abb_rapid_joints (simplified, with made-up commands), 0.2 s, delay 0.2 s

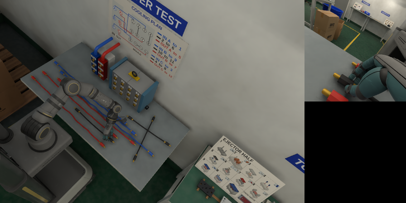R joints -11 66 -41 91 8 68 158, 347 -232 17, -8 -34 -94, -100 0 8, 10, tips 13 27 104, 17 51 105, 3 50 105. Torso joints 574. Base. Camera -60 -570 1392, 50 19 -84, 61 -77 19
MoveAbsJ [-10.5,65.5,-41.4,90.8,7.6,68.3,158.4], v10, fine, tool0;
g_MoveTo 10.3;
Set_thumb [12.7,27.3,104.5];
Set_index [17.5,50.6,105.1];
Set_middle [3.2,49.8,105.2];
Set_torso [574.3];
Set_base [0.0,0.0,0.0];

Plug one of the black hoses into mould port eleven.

MoveAbsJ [-11.7,63.2,-42.5,91.9,6.7,69.3,157.8], v60, fine, tool0;
g_MoveTo 0.0;
Set_thumb [14.8,46.8,97.8];
Set_index [16.8,36.9,99.7];
Set_middle [3.4,43.1,102.7];
Set_base [0.2,0.0,0.0];
